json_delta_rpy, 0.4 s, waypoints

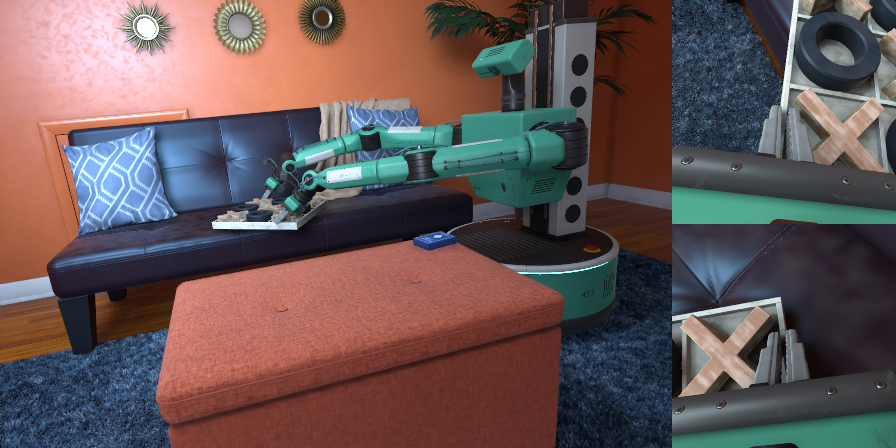R 841 -656 428, 56 -35 -75, -54 -84 0, 6. L 839 -253 425, 63 -42 -65, -55 -84 1, 6. Camera 1021 1230 788, -25 -93 -26, -96 28 -9

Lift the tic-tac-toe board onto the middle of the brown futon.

{"right": {"position": {"x": -1.2, "y": -3.2, "z": -4.5}, "rotation": {"roll": -0.5, "pitch": -0.5, "yaw": 0.6}, "grip": 0.00}, "left": {"position": {"x": 1.4, "y": 0.3, "z": -4.3}, "rotation": {"roll": -0.1, "pitch": -0.6, "yaw": -0.1}, "grip": 0.00}}
